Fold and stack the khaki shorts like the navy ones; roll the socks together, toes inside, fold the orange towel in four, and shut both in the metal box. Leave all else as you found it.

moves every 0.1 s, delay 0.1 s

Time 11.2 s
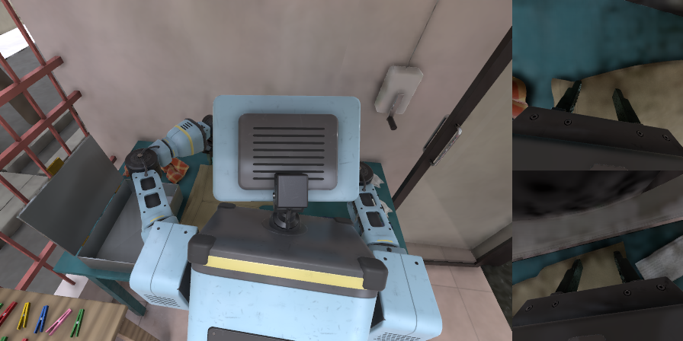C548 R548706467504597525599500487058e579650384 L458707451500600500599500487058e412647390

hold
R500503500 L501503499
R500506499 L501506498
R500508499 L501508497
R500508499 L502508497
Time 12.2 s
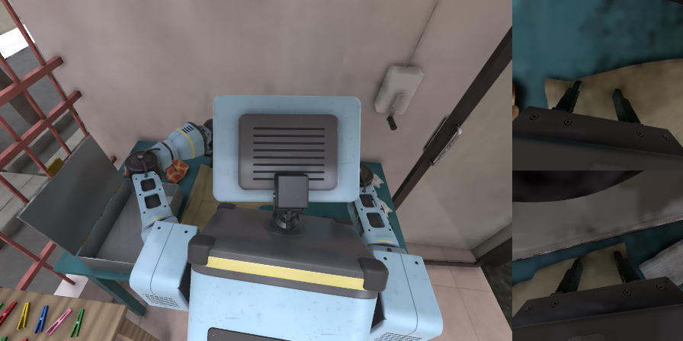C548 R548709467504596526599500487058e579652384 L459710450500600501599500487058e411649390

hold
R500504499499500501494 L501504499499500500494
R499504499499500501490 L501503499499500500490
R499503500499500500490 L501503500
R498502500 L500502500
R498502500500500500504 L500502500
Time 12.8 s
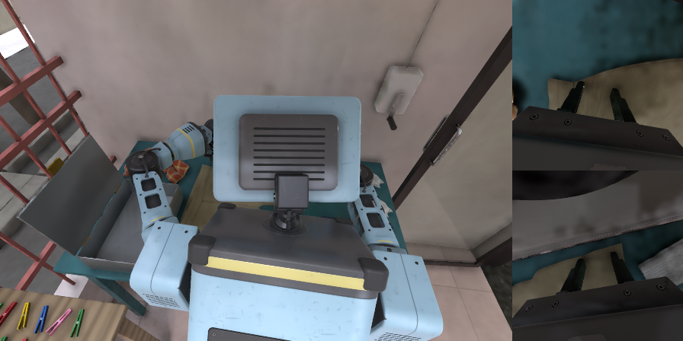C548 R547709467504597526599500487046e579652384 L459710450500600500599500487048e411649390

R499502500
hold
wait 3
R499502500499500501490 L501502500500500500492
R497502500499500501490 L503502500500500500490
R496502501500500500490 L504502499500500500490
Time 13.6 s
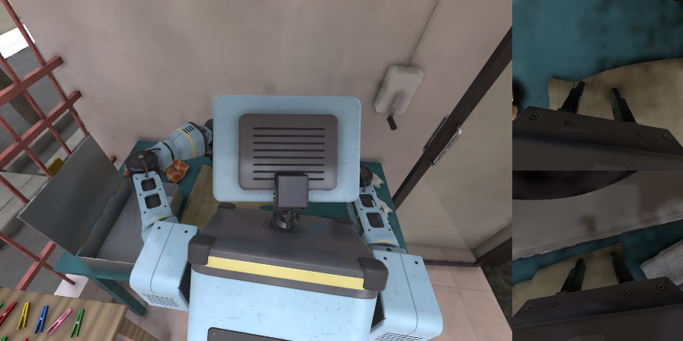C548 R547709467503597526599500487041e579652384 L460710450500600500599500487041e411649390

R496502501500500500490 L504502499500500500490
R495502500500500500490 L504502500
R496502500500500500490 L504502500500500500490
R496502501 L505502499500500500490
R496502501499500500490 L504502499500500500492
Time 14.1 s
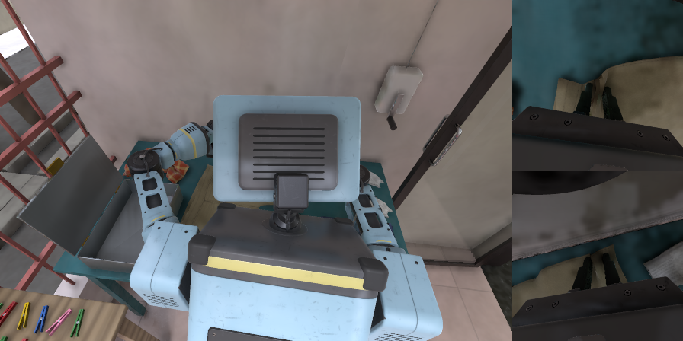C548 R545709467504596526599500487021e577652384 L462710449500600500599500487019e412649391

R495502501499500500490 L504502500
R496502500500500500495 L503502500499500500494
R497502500 L503502500499500500494
R498502500 L503502500
hold
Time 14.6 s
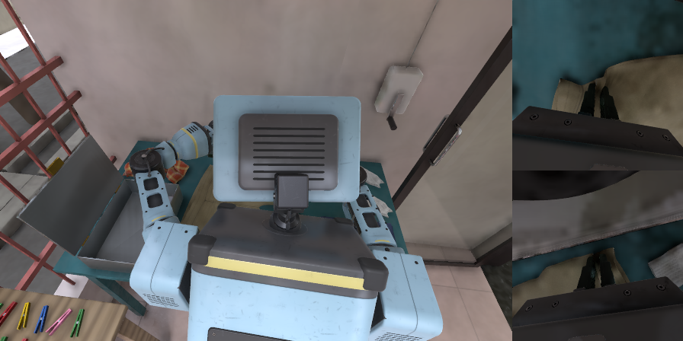C548 R543709467504597526599500487010e574652384 L463710449499600500599501487011e414649391

hold
R499502500500500500495
L501502500
R499502501
hold
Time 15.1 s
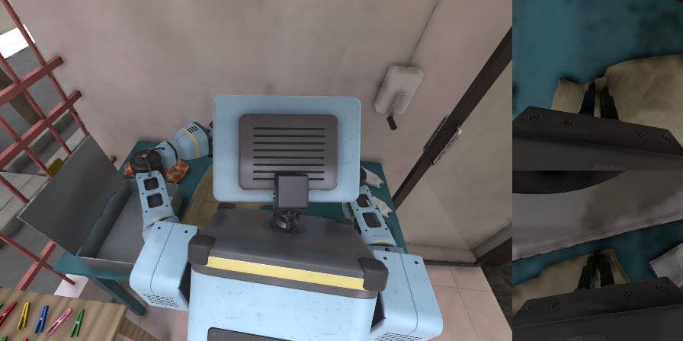C548 R543709467504596526599500487009e574652384 L463710449499600500599501487011e414649391

R499502500
hold
hold
hold
R499495498501500500500 L501498499502500499500
R499487496502500500500 L501494498503500499500
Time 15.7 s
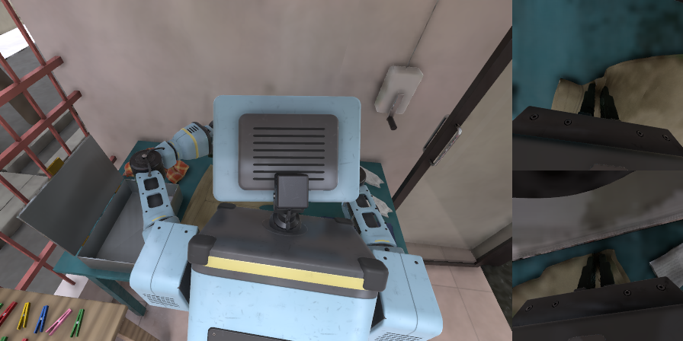C548 R543709467504596526599500487009e574652384 L463710449499600500599501487011e414649391

R501481494503500500500 L500490498503500499500
R500479494504500500500e521485499 L499488498504500499500
R500478493504500499500 L499487498505500499500
R499476492504500499500 L499486498505500499500e491492495
R499474492505500500500 L499485498504500499500e491490494
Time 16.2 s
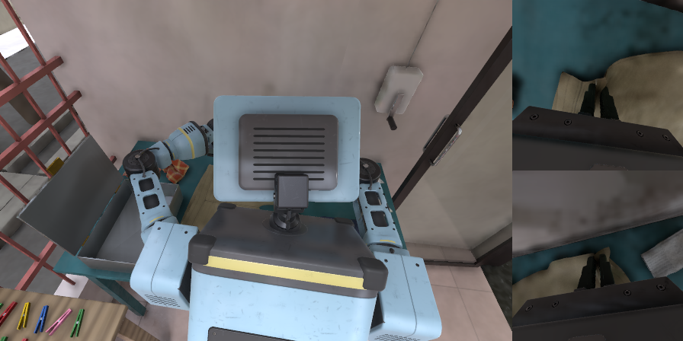C548 R543700464505595532599500487009e584646384 L463705448501600507599500487011e409647389

R500473490505500499500 L499486496504500500500
R499472487505500499500 L499485495505500500500
R498472484505500499500 L499485495505500499500
R498471480505500499500 L499484494505500499500
R497471476505500499500e518478491 L499484492505500499500
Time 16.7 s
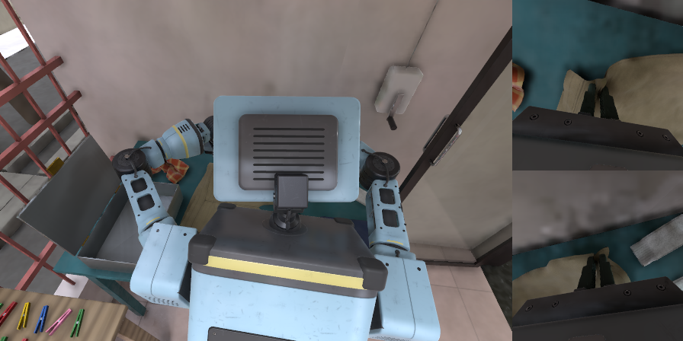C548 R542685458506591542599500487009e594637381 L463697446502599516599500487011e405643386

R497470473505500499500 L498485492506500499500
R497471472504500499500 L499485492505500499500
R497473472504500499500 L499486491505500500500
R496474472505500500500 L499486491505501500500
R497475473504500500500 L498487492504500499500
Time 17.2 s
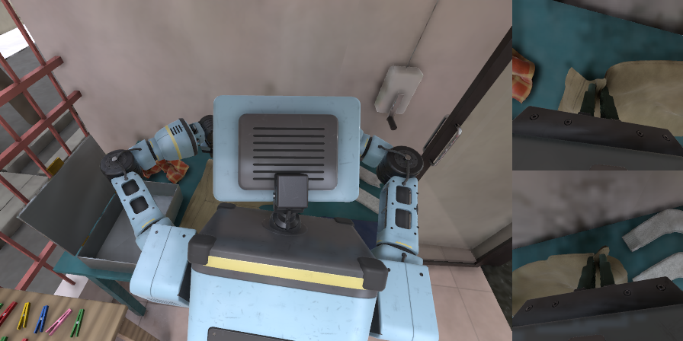C548 R540669443507586550599500487009e603627377 L463689442503596526599500487011e399640381

R497477476503500499500 L499488493503500499500
R497480480503500499500e503484493 L499489494503500500500
R497483483503500499500 L499491495503500500500
R499489490 L499494497
L499498499501500500500
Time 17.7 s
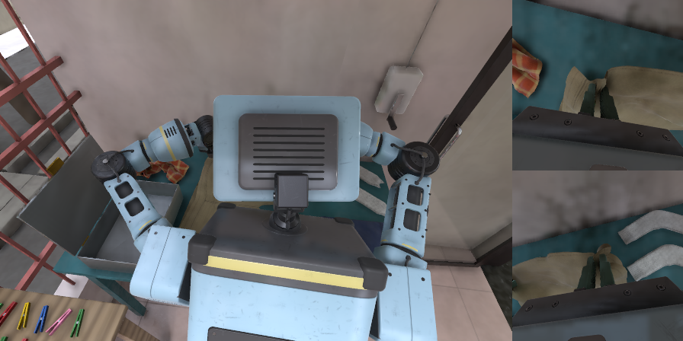C548 R539657431507582557599500487009e606619373 L462682438504594533599500487011e396639378

hold
hold
hold
hold
hold
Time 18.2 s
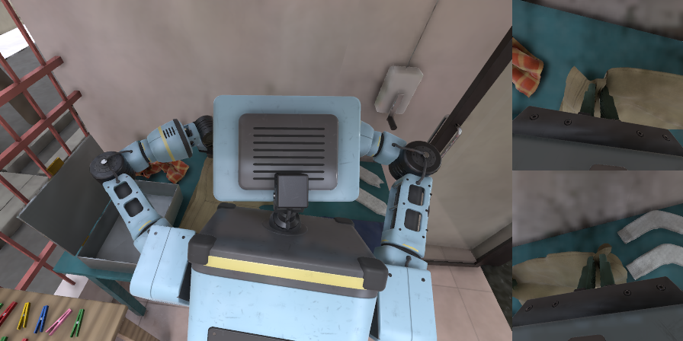C548 R539656430508582557599500487009e606618373 L462682437504594534599500487011e395639378

hold
hold
hold
hold
hold
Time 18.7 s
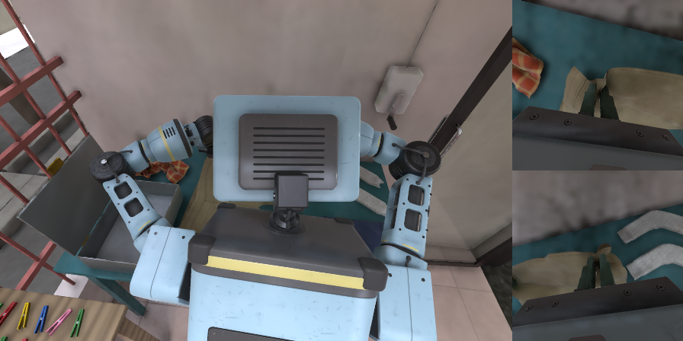C548 R539656430508582557599500487009e606618373 L462682437504594534599500487011e395639378

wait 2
B497500500
B489500500
L500499499 B477500500
R500498497 B465500499
B454500499
B446500499
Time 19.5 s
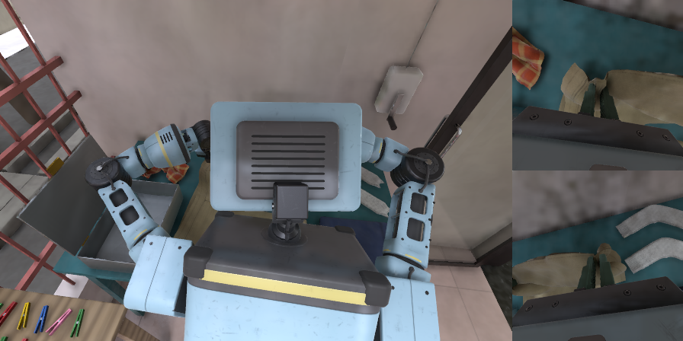C548 R538656422508582556599500487009e605618363 L461682429504594534599500487011e394639369

B440500499
B437500498
B436500498
B439500499
B444500499
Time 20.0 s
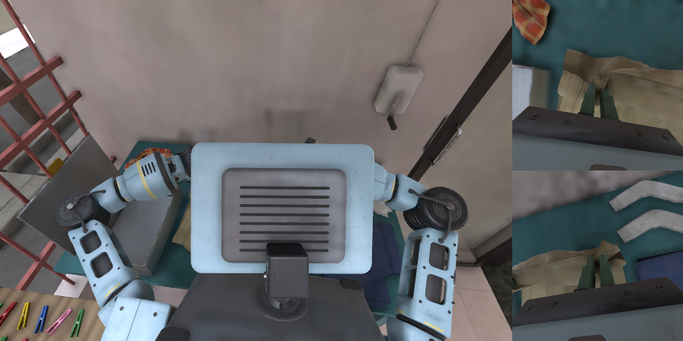C548 R534656388508582557599500487009e601618331 L457682396504594534599500486011e390639337

B452500499
B462500499
B473500500
B485500500
hold
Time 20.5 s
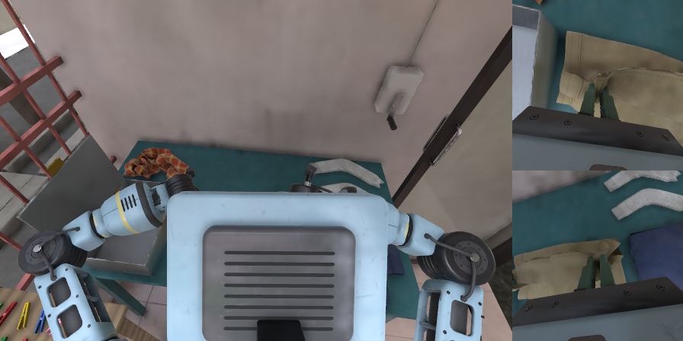C548 R531656364508582557599500486009e598618306 L454681372505594534599500486011e387639313

hold
hold
hold
hold
hold
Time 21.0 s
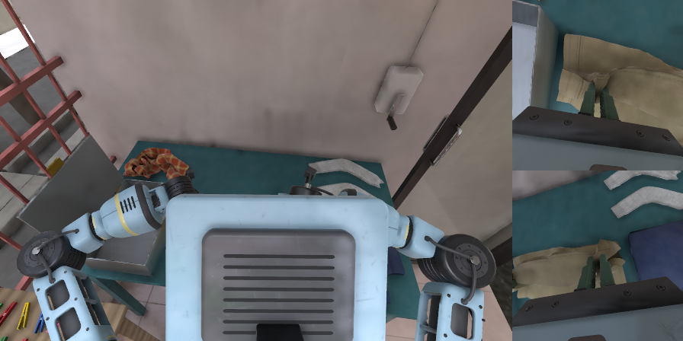C548 R531656364508582557599500486009e598618305 L454682371505594534599500486011e387639312

hold
hold
hold
hold
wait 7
R500503497503500499500 L500501499504500499500
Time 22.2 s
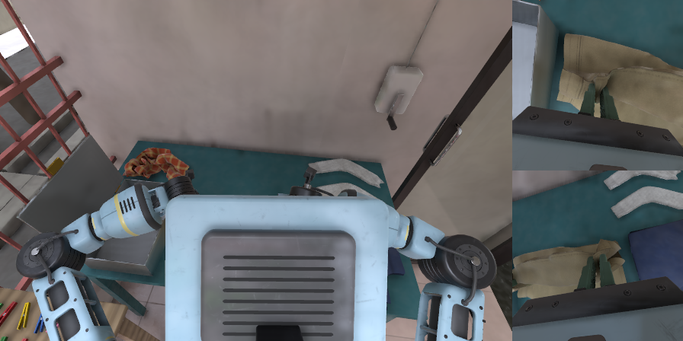C548 R531656363508582557599500486009e598618305 L454682371505594534599500486011e387639312

R500505493507500499500 L500502498508500499500
R499506491510500499500 L500502497510500499500
R499507490510500499500 L500502497511500498500
R499509489511500499500 L500503497512500498500
R499509488512500498500 L499503497513500498500
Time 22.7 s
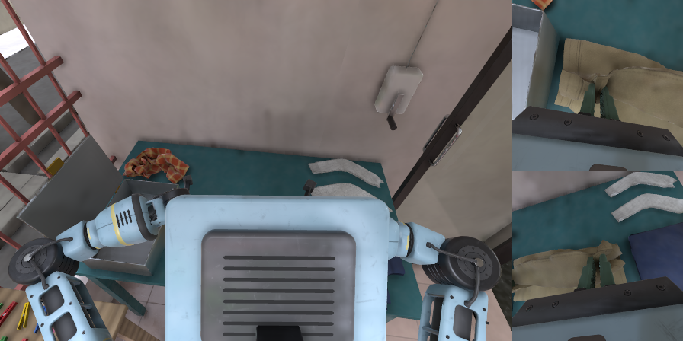C548 R531659360509574567599500486009e600619304 L454683370506588547599500486011e383641309

R499509487512500498500 L500502497514500498500
R499509487513500498500e496499501 L500502496515500497500
R499510487513500498500 L499502496515500497500
R498510486513500498500 L499502495515500498500
R498510486513501498500 L500502496514500498500
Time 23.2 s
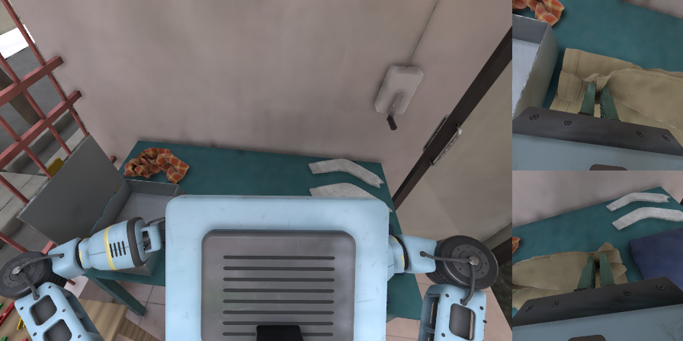C548 R530664353511555583599500487009e599620305 L454684368509572569599500486011e377645302

R499509487513501498500 L500502496514500498500
R499509487513500498500 L500502495515500498500e494507492
R499508487512500498500 L500501495514500497500
R499507487511500499500 L500500496513500497500
R499507488511500499500e483504507 L499501496512499498500
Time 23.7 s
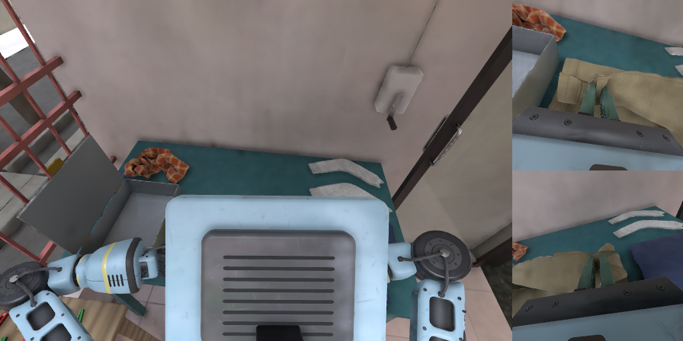C548 R529669345513533594599500487009e592623309 L454685366512550586599500486011e374650298

R499507490510500498500e480503506 L499501496511500499500
R499505492508500498500e483504505 L500501497509500499500
R499503495e491503503 L500500498505500499500
R500501498e495501500
hold
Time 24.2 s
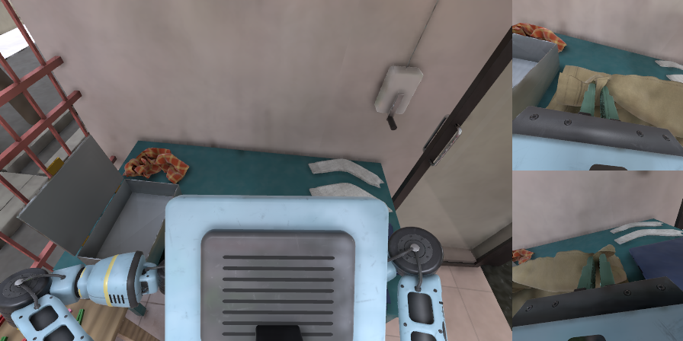C548 R529672340513518598599499487009e584625312 L454685364513534593599500487011e373654296

R500500500
hold
hold
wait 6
R500500502 L500500502 B499500500
R501500504 L501500504 B497500500
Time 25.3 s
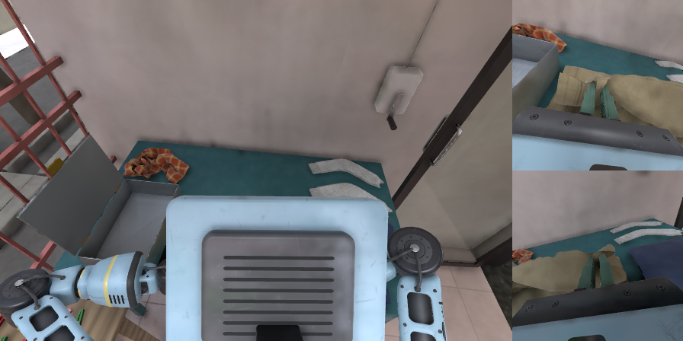C548 R529672340513518598599499487009e584625312 L454685364513535593599500487011e373655296

R501500505 L501500506 B494500500
R501499507501500501500 L501499508 B492500500
R501499510 L502499509 B490500500
R502500512500500500500 L502500511 B488500500
R502500513e505496498 L502500513 B486500500
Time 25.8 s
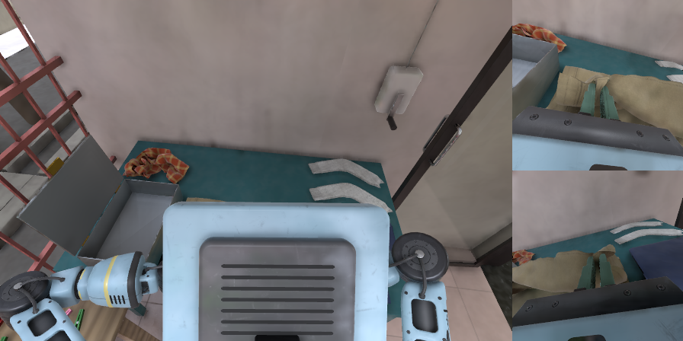C548 R529672341513517598599500487009e586625308 L454685364513535593599500487011e373655294

R502500513e504496498 L502500514 B485500500
R502500514e503498498 L502500514 B485500500
R502500515 L502500515 B485500500
R502499514 L502499515 B485500500
R502500513 L502499513 B486500500
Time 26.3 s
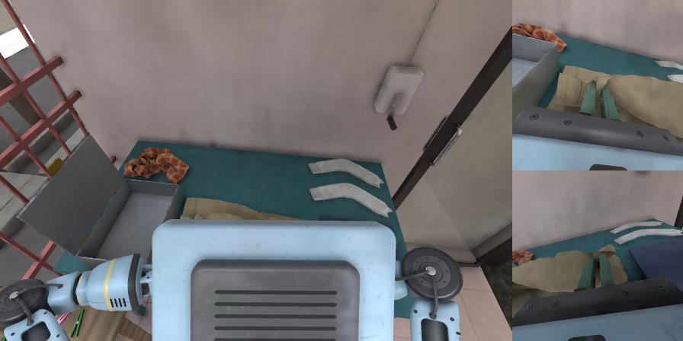C548 R529672340513517598599500487009e587624299 L454686364513535593599500487011e375654289

R502500512 L502500512 B487500500
R502500512 L502500512 B488500500
R502500510 L502500510 B490500500
R501500507e500497499 L501499507e503496504 B492500500
R501501506 L501500506 B494500500
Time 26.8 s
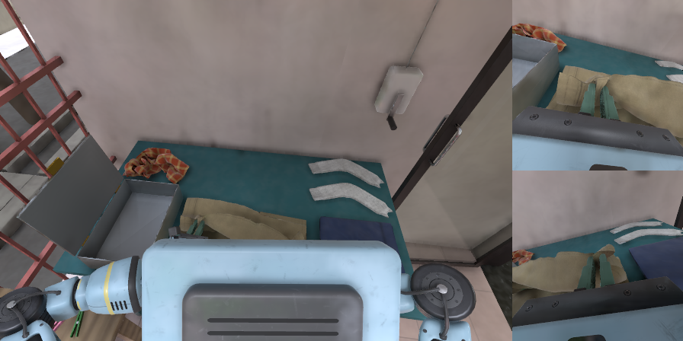C548 R529672340513517598599500487009e589625291 L454685364513535593599500487011e376655285

R500500503
L500501501
R500500501
hold
hold
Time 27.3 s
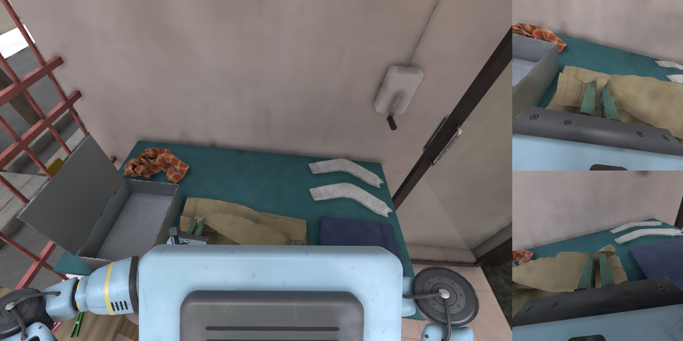C548 R529672340513518598599500487009e588624290 L454686364513535593599500487011e376654285

hold
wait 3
Re503507501
Re511522503
Re515534503
Re515538502
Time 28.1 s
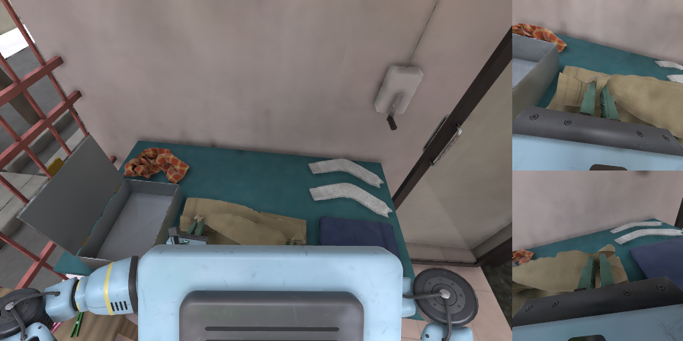C548 R529672340513518598599500487009e590628290 L454685364513534593599500487011e376654285

Re515539500
R500499500e511540499
Re509540498
Re506539497
R500499500e504539495
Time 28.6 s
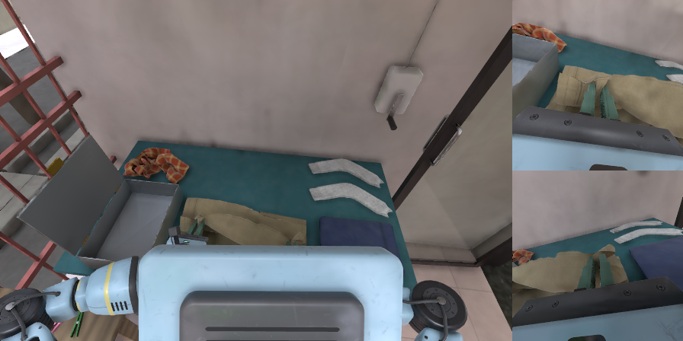C548 R529672340513518597599500487009e597650290 L454686364513535593599500487011e376654285

R500499500e502541493
Re500539492
Re498539491
R500500500e495539490
Re493538489
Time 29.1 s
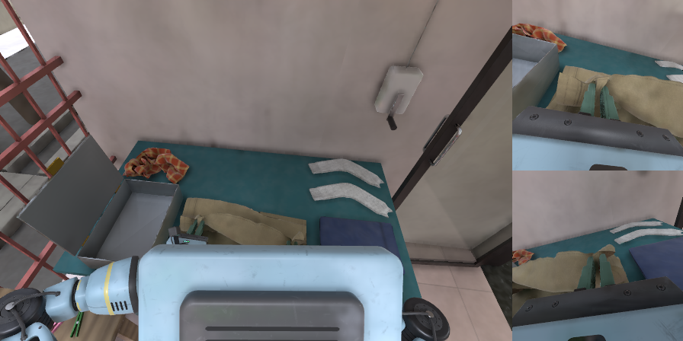C548 R529672340513518597599500487009e598671287 L454686364513535593599500487011e376654285

Re491537488
R500500500501500501500e488537486
Re486537484
R500499500e483535484
R500499500e481533483
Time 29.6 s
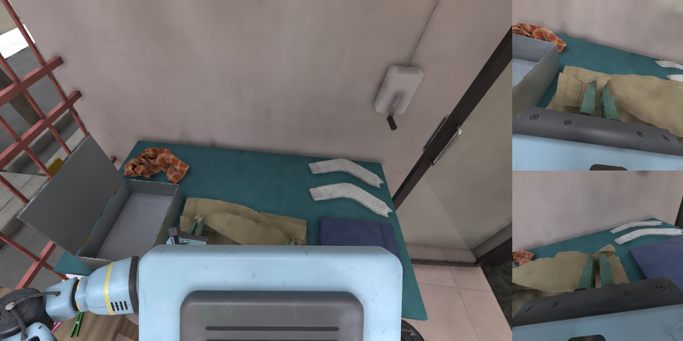C548 R529672340513518598599500487009e592692279 L454686364513535593599500487011e376654285

Re478532481
Re476531480
R501500500e473529479
Re471527477
Re468524477
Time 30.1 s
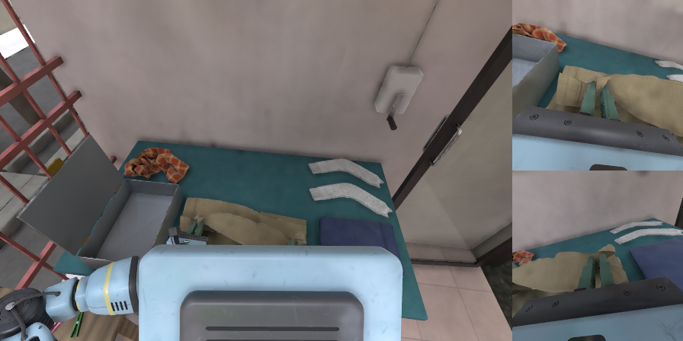C548 R529672340512518598599500487009e580709269 L454686364513535593599500487011e376654285

Re466522476
Re464519475
R501501499501501500500e466515476
R500506494e480512479 L500503498499500500500
R499510489e496510482 L500506496498500500500
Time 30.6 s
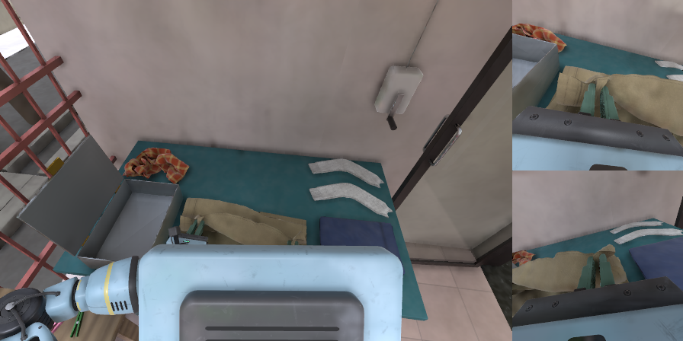C548 R529672340513518598599500487009e562720255 L454686364513535593599500487011e376654285

R498513485501500500500 L499507494498500501500
R497515482 L499508493498500501500
R497517481502500500500 L499509492497500500500
R497519481 L498509492497500500500
R497519482501500499500 L498510492497500501500
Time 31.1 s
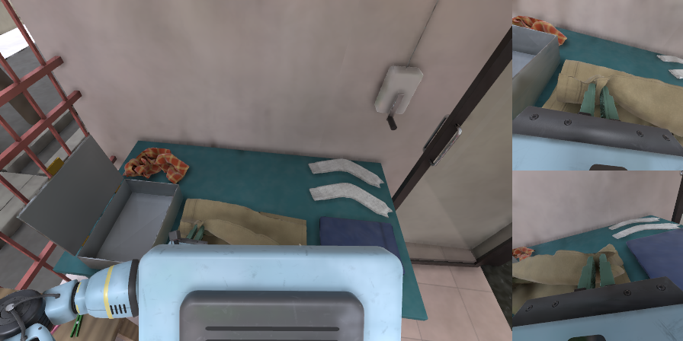C548 R528679332513515598599500487009e562726244 L453690361513539591599500487011e376655284

R498520483501500499500e511507478 L499510492496500501500
R498521486e512506479 L499510492496500500500
R499522488e510505480 L499510492497500500500
R499522490e509504481 L498511491497500501500
R499521491e509503483 L498510492497500501500
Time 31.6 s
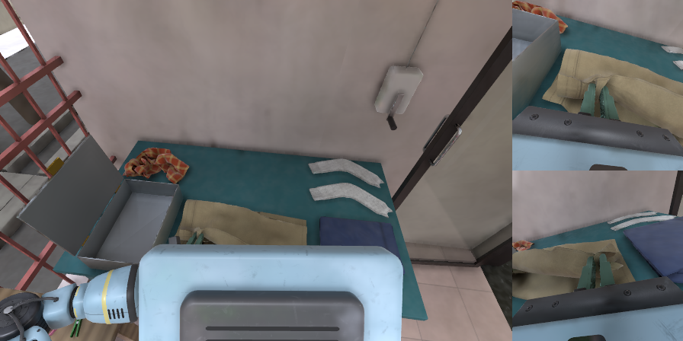C548 R527691323513514598599500487009e568730232 L453695356512544589599500486011e375656283

R500520493e508502484 L499509493497500500500
R500520493e507502486 L499509493497499500500
R500517494e506501488 L499507494
R500514495e505501490 L500506495498500501500
R500508497500501500500e503500495 L499503497
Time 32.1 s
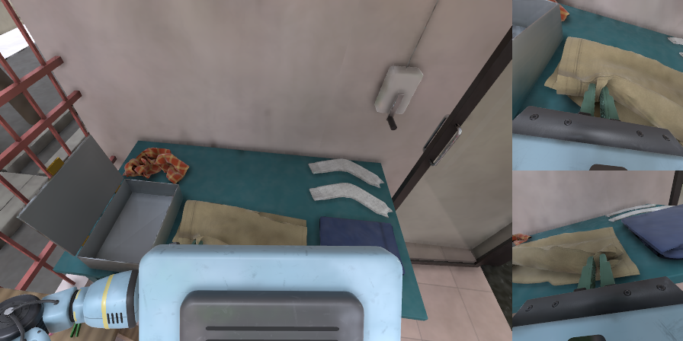C548 R526701319513514598599500487009e572731223 L452700352511549587599500487011e374657282

Re501500498
L500500500
hold
hold
R502500499500500500510 L498500500500500500510
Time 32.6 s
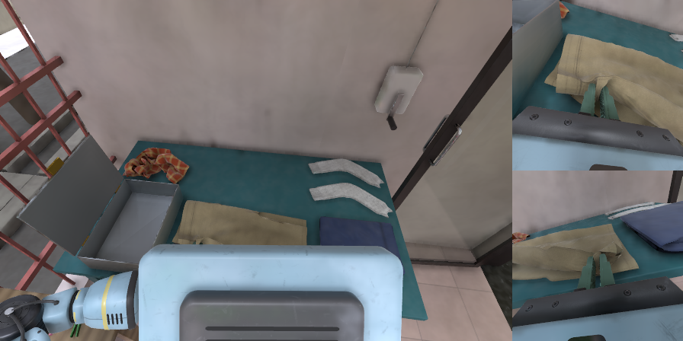C548 R526704318513514598599500487009e573731222 L452701352511550586599500487011e374657282

R504500499500500500519 L496500500500500500518
R505500498 L496500499
R505499498500500500517 L496500499500500499516
R505500498 L496500499
R504500497500500500507 L496500498500500500507
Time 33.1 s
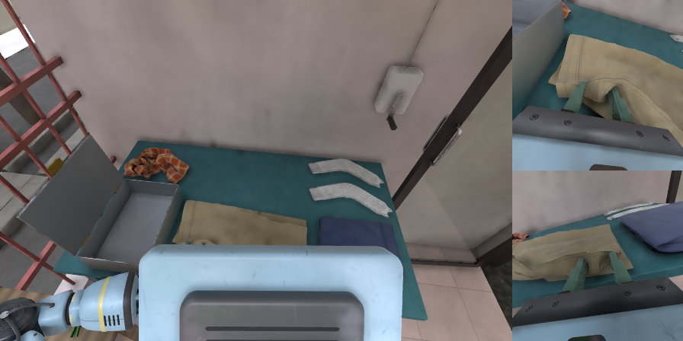C548 R528703317513514598599500487044e574731221 L450701351512550586599500487045e373656280

R502499495 L497499495
R500498492500500500504 L498497491500500500503
R499498489 L497494487
R499497486500500500504 L497492484500500500504
R499496485 L497492482
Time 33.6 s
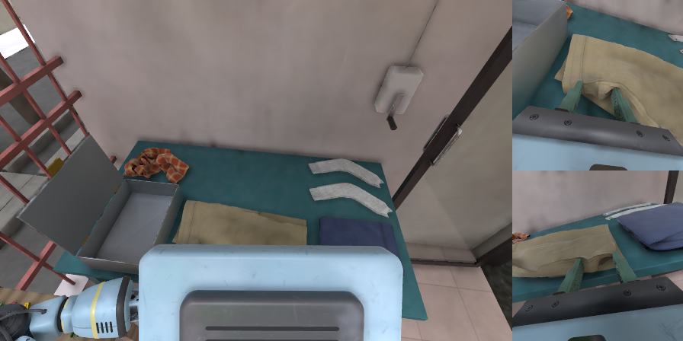C548 R529703313513514598599500487057e575731218 L448699346512550586599500487056e371656277

R499496484500500500503 L497492481500500500504
R499496485e501500493 L497493485
R499496487 L498496493
hold
R500500498
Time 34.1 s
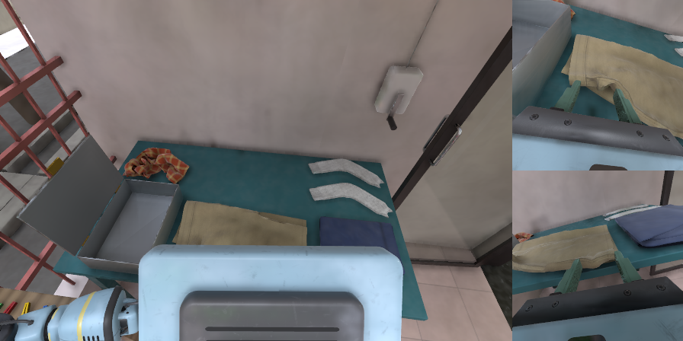C548 R529700305513514598599500487060e576731213 L447696339512550586599500487060e368655272

hold
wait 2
R499500501
R497500502500499501500
R494500503500497502500e501500507
R491500504499496504500e503499511
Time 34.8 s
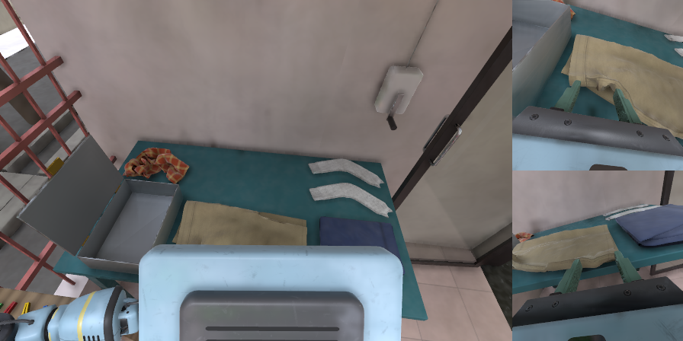C548 R528700306512514598599501487060e575731213 L447696340512550586599500487060e368655272

R488500506499495505500e503499514
R485500507498494505500e503498516
R483500507498492505500e504498519
R480499508498491507500e505497522
R477500508497490507500e506496526
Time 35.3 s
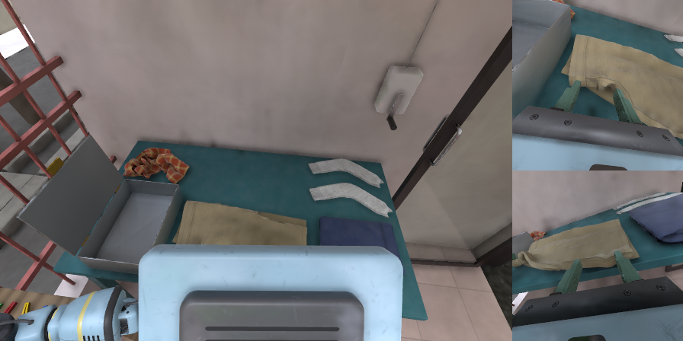C548 R521700309501517599600509498060e577731221 L447696340512550586599500487060e368655272

R475499507496489507500e506494528
R474499506495488507500e507492530
R473500505494488507500e507490532
R472500504492487507500e507488534
R472501502491486506500e508486535
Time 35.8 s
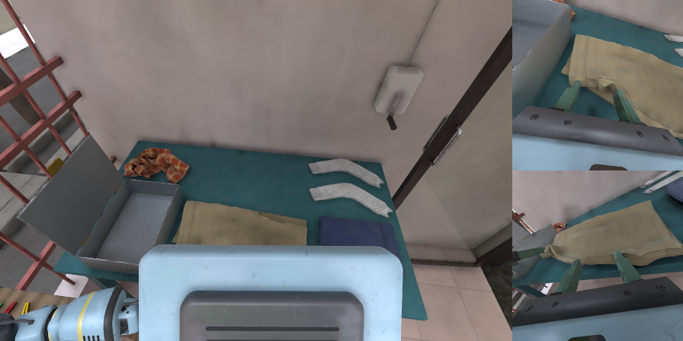C548 R507700312478524595596523516060e580727236 L447696340512550586599500487060e368655272

R473501500491487505500e509483536
R474502499490487504500e509480537
R477503497488487502500e509477536
R480504494487488501500e509475536
R483505493486489500500e509472536
